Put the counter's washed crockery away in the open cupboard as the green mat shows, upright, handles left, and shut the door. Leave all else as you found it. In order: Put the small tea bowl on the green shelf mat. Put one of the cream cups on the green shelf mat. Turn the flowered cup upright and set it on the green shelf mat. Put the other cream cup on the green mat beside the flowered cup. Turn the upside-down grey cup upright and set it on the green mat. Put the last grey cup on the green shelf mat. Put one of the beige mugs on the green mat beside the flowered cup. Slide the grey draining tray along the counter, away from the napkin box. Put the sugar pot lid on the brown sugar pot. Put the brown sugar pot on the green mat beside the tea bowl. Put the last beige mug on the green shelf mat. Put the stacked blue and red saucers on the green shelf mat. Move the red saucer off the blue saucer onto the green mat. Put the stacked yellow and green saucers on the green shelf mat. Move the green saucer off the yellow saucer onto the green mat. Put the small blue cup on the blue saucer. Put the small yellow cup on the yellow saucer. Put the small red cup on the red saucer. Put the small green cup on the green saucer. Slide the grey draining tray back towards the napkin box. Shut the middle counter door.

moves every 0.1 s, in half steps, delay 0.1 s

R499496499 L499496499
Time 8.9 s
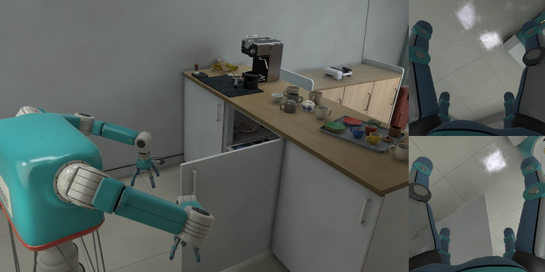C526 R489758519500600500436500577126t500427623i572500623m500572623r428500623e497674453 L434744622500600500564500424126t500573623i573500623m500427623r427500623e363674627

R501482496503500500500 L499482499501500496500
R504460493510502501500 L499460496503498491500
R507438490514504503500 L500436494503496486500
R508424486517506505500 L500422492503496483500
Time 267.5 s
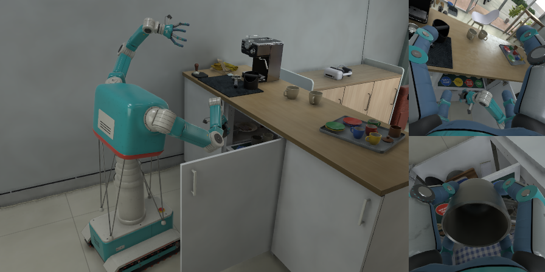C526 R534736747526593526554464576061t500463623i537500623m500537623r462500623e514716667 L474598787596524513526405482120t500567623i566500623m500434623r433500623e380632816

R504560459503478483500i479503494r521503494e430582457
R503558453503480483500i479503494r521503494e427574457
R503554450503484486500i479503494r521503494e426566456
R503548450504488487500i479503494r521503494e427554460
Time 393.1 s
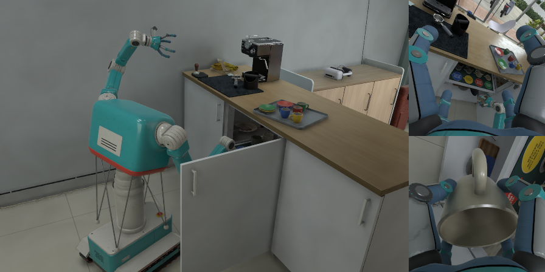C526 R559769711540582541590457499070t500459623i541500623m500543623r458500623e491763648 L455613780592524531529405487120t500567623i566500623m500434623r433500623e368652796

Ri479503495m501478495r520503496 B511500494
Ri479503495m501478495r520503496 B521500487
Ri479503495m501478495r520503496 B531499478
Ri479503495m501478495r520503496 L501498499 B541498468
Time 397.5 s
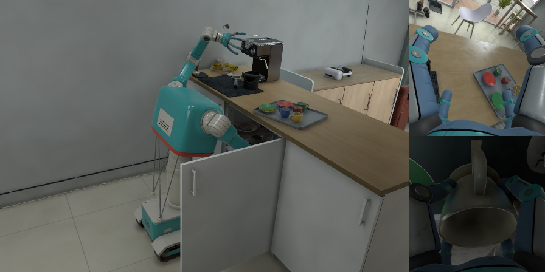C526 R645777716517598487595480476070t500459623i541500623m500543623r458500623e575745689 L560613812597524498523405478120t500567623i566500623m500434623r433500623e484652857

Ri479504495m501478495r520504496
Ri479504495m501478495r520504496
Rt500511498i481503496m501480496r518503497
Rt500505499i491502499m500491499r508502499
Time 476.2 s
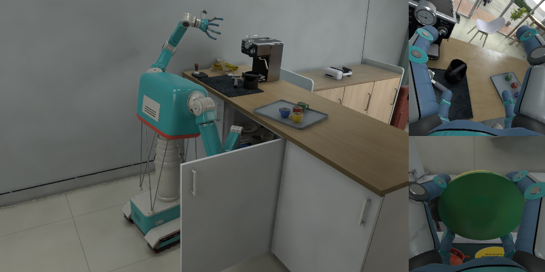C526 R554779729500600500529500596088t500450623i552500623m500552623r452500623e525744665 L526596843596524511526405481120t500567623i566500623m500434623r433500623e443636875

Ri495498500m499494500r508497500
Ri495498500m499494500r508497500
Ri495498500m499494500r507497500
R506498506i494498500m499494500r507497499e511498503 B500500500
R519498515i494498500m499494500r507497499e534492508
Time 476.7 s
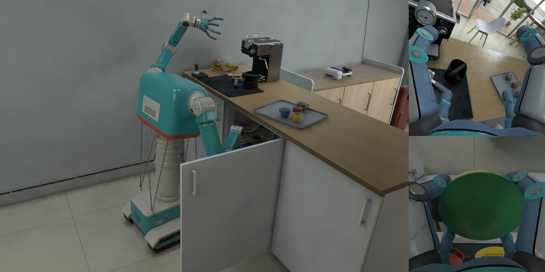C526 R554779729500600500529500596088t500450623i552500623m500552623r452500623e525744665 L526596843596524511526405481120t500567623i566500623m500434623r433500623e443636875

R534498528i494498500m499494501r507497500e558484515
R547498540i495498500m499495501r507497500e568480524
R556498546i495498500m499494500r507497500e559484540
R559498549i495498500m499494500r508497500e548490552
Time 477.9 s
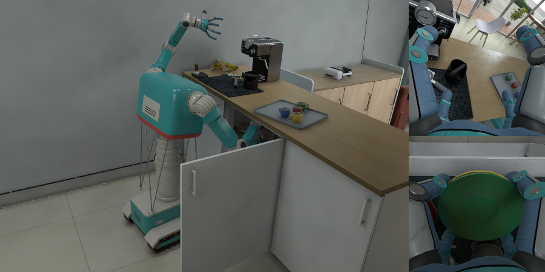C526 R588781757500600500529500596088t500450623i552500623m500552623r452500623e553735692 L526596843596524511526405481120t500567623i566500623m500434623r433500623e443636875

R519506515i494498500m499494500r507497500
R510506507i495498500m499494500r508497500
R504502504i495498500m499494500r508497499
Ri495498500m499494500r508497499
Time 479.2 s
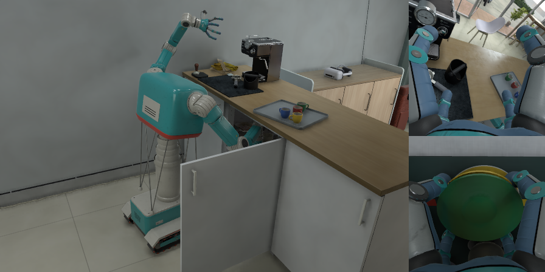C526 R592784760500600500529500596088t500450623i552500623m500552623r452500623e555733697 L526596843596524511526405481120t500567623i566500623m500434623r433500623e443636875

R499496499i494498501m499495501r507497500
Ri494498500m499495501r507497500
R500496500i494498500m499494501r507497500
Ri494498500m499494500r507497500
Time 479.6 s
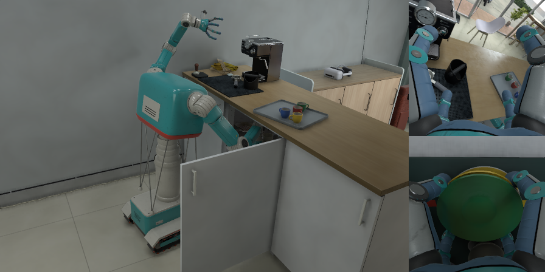C526 R592784760500600500529500596088t500450623i552500623m500552623r452500623e555733697 L526596843596524510526405481120t500567623i566500623m500434623r433500623e443636875

Ri495498500m499494500r507497500
Ri495498500m499494500r507497500
Ri495498500m499495500r506497500
Rt500502500i498499500m499498500r503499500
R500494500t500499500i501500500m500501500r499500500
R499494501t500498500i502500500m500502500r498500500
R496494504t500497500i503500500m500503500r497500500
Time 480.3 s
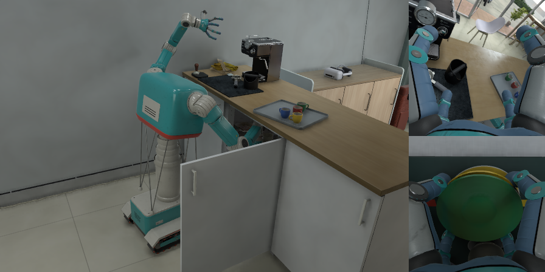C526 R592784760500600500529500596089t500450623i553500623m500553623r452500623e555733697 L526596843596524511526405481120t500567623i566500623m500434623r433500623e443636875

R494496506t500496500i504500500m500504500r496500500
R494496506t500491500i510500500m500509500r487500500
R496492501r487500500
R497488500t500494500i505500500m500505500r491500500
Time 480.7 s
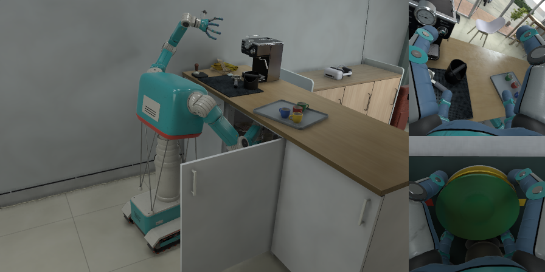C526 R591784761500600500529500596099t500445623i557500623m500557623r446500623e555733698 L526596843596524511526405481120t500567623i566500623m500434623r433500623e443636875

R499486499t500497500m500501500r497500500
R500484500i499500500
R500488500r501500500
hold
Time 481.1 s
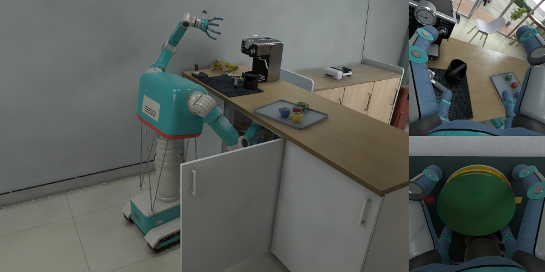C526 R591781761500600500529500596110t500438623i562500623m500562623r438500623e555733698 L526596843596524511526405481120t500567623i566500623m500434623r433500623e443636875

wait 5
Rt500505500i495500500m500495500r505500500
hold
Ri495500500m500495500r505500500
Rt500502500i494500500m500495500r505500500
Rt500502500i494500500m500495500r505500500
Rt500502500i494500500m500495500r505500500
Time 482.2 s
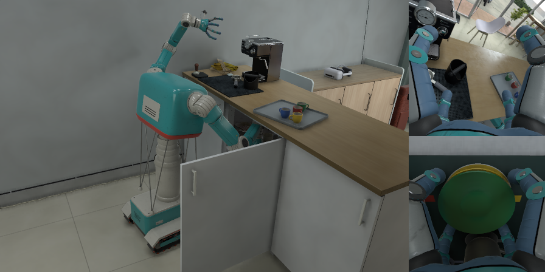C526 R591781761500600500529500596099t500443623i555500623m500556623r444500623e555732698 L526596843596524511526405481120t500567623i566500623m500434623r433500623e443636875

Rt500503500i494500500m500495500r505500500
Rt500503500i499500500m500499500r501500500
Rt500504500r500500501
Rt500502500
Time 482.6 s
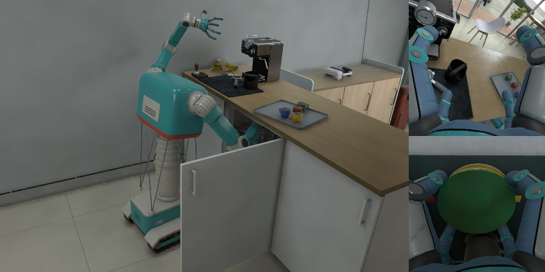C526 R591781761500600500529500596094t500446623i553500623m500554623r446500623e555732698 L526596843596524511526405481120t500567623i566500623m500434623r433500623e443636875

Rt500502500i493500500m500492500r508500500
Rt500504500i489500500m500488500r512500500
Rm500489500
Rt500505500m500491500r509500500
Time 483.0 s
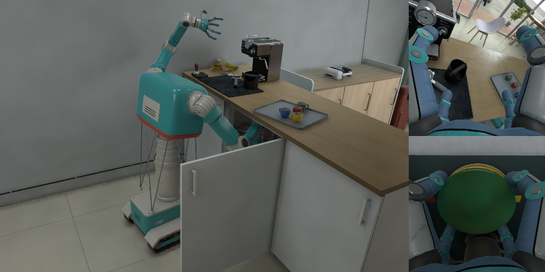C526 R591781761500600500529500596092t500447623i552500623m500552623r447500623e555732698 L526596843596524511526405481120t500567623i566500623m500434623r433500623e443636875

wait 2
R500492500
R501486496
R504482490
R510482481
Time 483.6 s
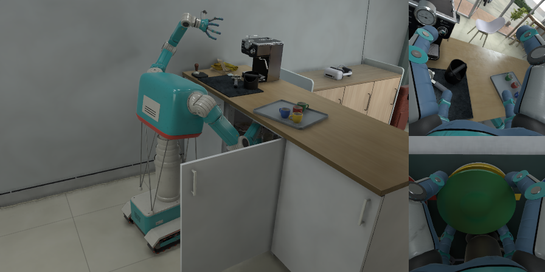C526 R592779761500600500529500596091t500447623i552500623m500552623r447500623e556732697 L526596843596524511526405481120t500567623i566500623m500434623r433500623e443636875

R516484469
R523486453
R530490440
R536494434
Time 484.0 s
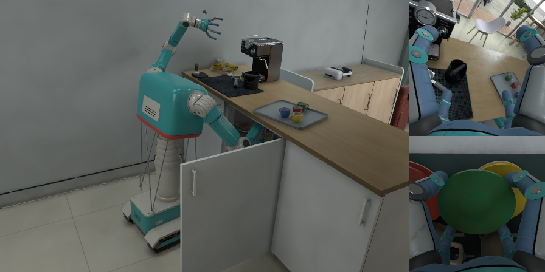C526 R596777753500600500529500596091t500447623i552500623m500552623r447500623e557731693 L526596843596524510526405481120t500567623i566500623m500434623r433500623e443636875

R536498432
R537496427
R537496427
R540496427499500499500
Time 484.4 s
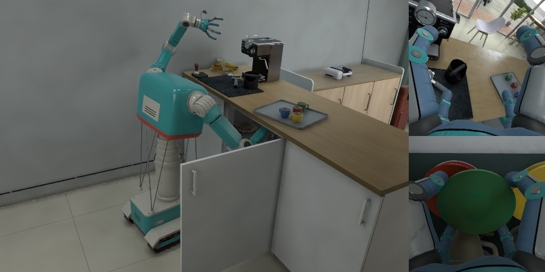C526 R604777738500600500529500596091t500447623i552500623m500552623r447500623e558730682 L526596843596524510526405481120t500567623i566500623m500434623r433500623e443636875

R538498426
R537496427
R537496430
R536498432
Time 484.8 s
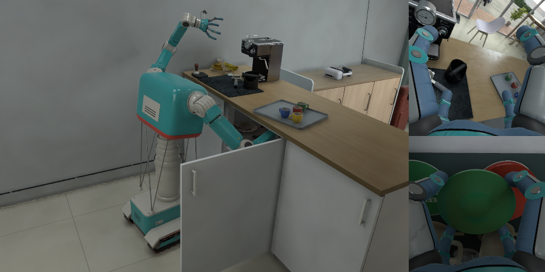C526 R612777722500600500529500596091t500447623i552500623m500552623r447500623e559726673 L526596843596524510526405481120t500567623i566500623m500434623r433500623e443636875

R533504437
R529508444
R523510456
R516514466
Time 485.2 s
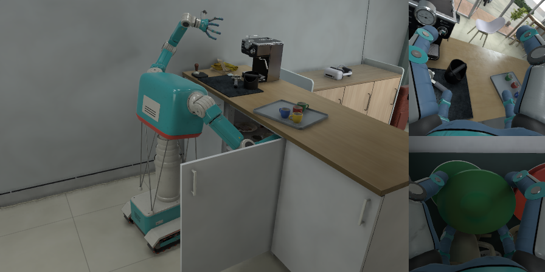C526 R619779708500600500529500596091t500447623i552500623m500552623r447500623e560723666 L526596843596524510526405481120t500567623i566500623m500434623r433500623e443636875

R511514477
R507512484
R504510493
R500508497
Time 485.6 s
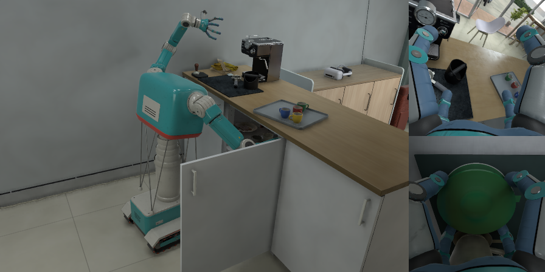C526 R621782705500600500529500596091t500447623i552500623m500552623r447500623e560722666 L526596843596524511526405481120t500567623i566500623m500434623r433500623e443636875

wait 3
Rt500502500i495500500m500496500r504500500
Rt500499500i500500501m500500501r500500501
Rt500498500i502500500m500502500r498500500
R500496500t500497500i503500500m500503500r497500500
Rt500496500i504500500m500503500r497500500
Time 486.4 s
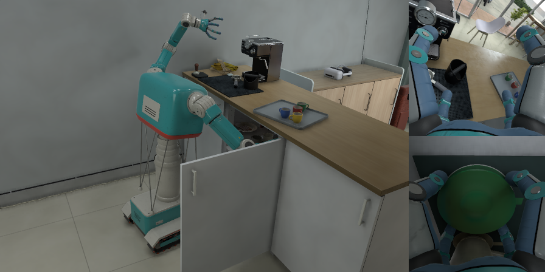C526 R621783705500600500529500596094t500445623i553500623m500553623r446500624e560723666 L526596843596524511526405481120t500567623i566500623m500434623r433500623e443636875

Rt500493500i508500500m500508500r493500500
hold
Rt500497500
hold
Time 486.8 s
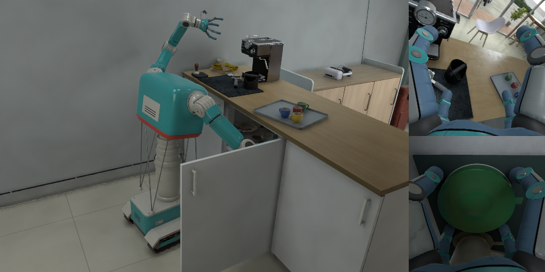C526 R621783705500600500529500596107t500439623i560500623m500560623r440500624e560723666 L526596843596524511526405481120t500567623i566500623m500434623r433500623e443636875

hold
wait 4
R499492499
R499486499
R493480502
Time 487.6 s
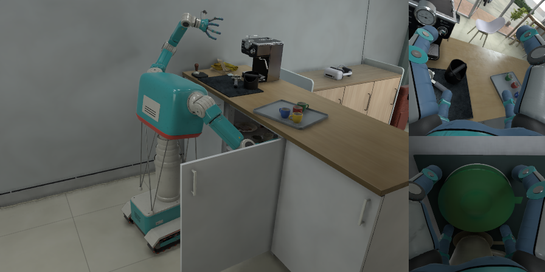C526 R621782705501600500529500596109t500439623i561500623m500562623r438500624e560723666 L526596843596524511526405481120t500567623i566500623m500434623r433500623e443636875

R486478506501500501500
R473480513
R458484518
R442488525
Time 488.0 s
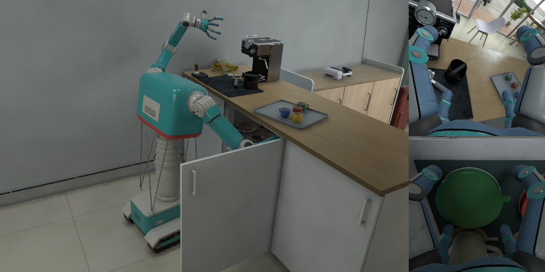C526 R617778707500600500529500596109t500439623i561500623m500562623r438500624e559723664 L526596843596524511526405481120t500567623i566500623m500434623r433500623e443636875

R431494528
R428496531
R430496529
R438496527
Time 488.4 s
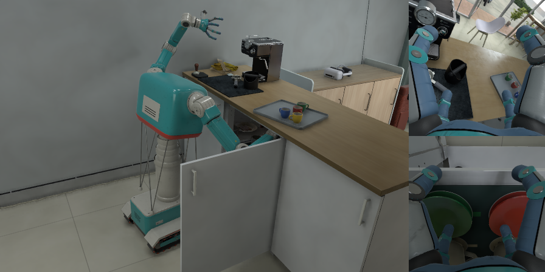C526 R603777713500600500529500596109t500439623i561500623m500562623r438500624e553727661 L526596843596524511526405481120t500567623i566500623m500434623r433500623e443636875

R449498521e477520503
R468498513
R486498506
hold
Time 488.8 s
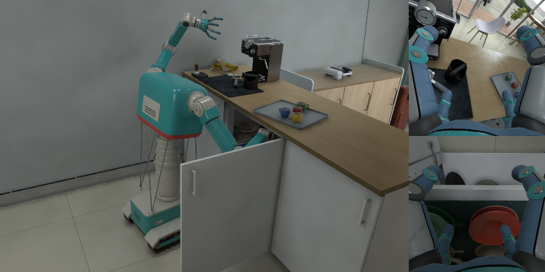C526 R594777717500600500529500596109t500439623i561500623m500562623r438500624e548730661 L526596843596524511526405481120t500567623i566500623m500434623r433500623e443636875

hold
hold
R500496500 B498500502
B491500507
B481500517
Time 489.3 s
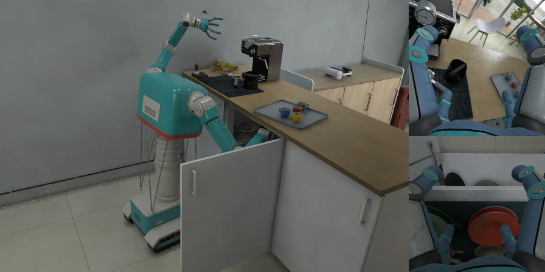C526 R594777717500600500529500596109t500439623i561500623m500562623r438500624e548731660 L526596843596524510526405481120t500567623i566500623m500434623r433500623e443636875

B470500526
R497496500 L493494496 B461500535
B453500544
L496496499 B446500551
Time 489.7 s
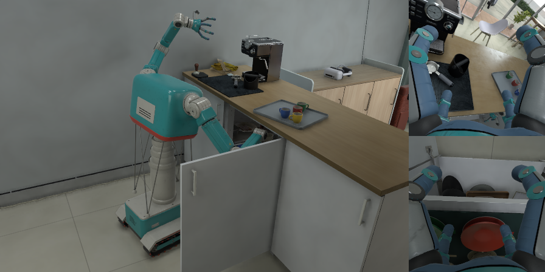C526 R586777717500600500524500597109t500439623i561500623m500562623r438500624e543731658 L510596839596524516527405483120t500567623i566500623m500434623r433500623e426636866

R500496500 B439500559
L494496497 B435500566
R500498500500498500500 B433501572
R500500503 B431500578
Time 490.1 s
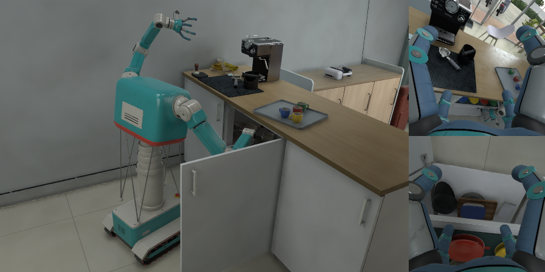C526 R566777716500600500511500599109t500439623i561500623m500562623r438500624e531731651 L475596826593524528529405487120t500567623i566500623m500434623r433500623e383637838

B433500579
B435500580
B439501577
B446502572
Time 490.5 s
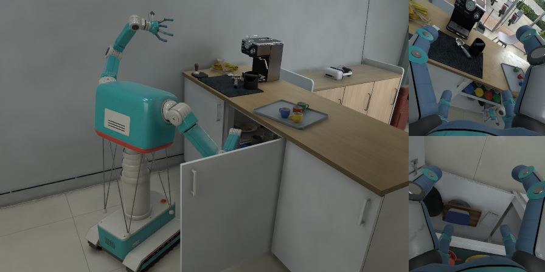C526 R549777715500600500496500600109t500439623i561500623m500562623r438500624e524731647 L443596812588524541530405490120t500567623i566500623m500434623r433500623e355637816

B453502570
B460502564
B469503556
B480504547
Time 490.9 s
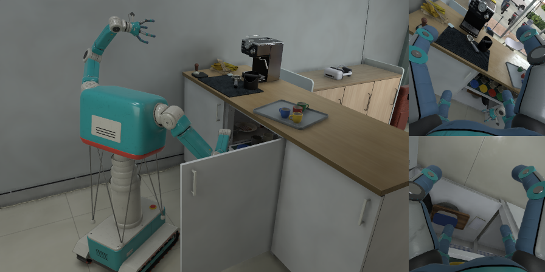C526 R534777713500600500485500599109t500439623i561500623m500562623r438500624e517730642 L419596797583524550531405494120t500567623i566500623m500434623r433500623e331637791

R501498501 B490505537
R501498499 L501498501
hold
R501498496500502500500 L504498499
